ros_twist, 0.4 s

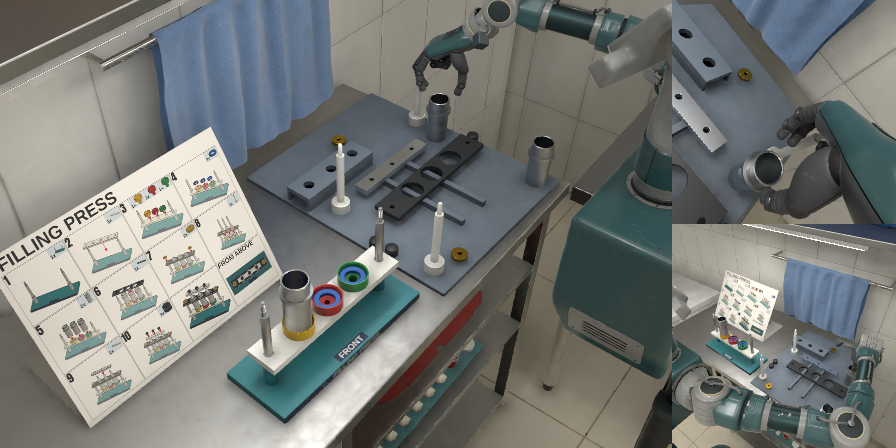R 608 -372 141, -1 0 -100, 94 33 -1, 57, tips 15 11 124, 24 83 125, 6 83 125, -10 40 66, -22 40 59. Base. Camera -121 808 1036, 48 -55 -68, -76 -65 -1

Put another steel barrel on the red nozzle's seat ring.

twist: {linear: {x: 0.003, y: -0.004, z: -0.080}, angular: {x: -0.01, y: -0.01, z: 0.00}}
gripper: {position: 0.045}
thumb: {thumb_x: 0.001, thumb_y: 0.013, thumb_z: 0.000}
index: {index_x: 0.000, index_y: -0.017, index_z: 0.000}
middle: {middle_x: 0.000, middle_y: -0.016, middle_z: 0.000}
ring: {ring_x: 0.000, ring_y: 0.000, ring_z: 0.000}
little: {little_x: 0.000, little_y: 0.000, little_z: 0.000}
cmd_vel: {linear: {x: 0.000, y: 0.000}, angular: {z: 0.000}}
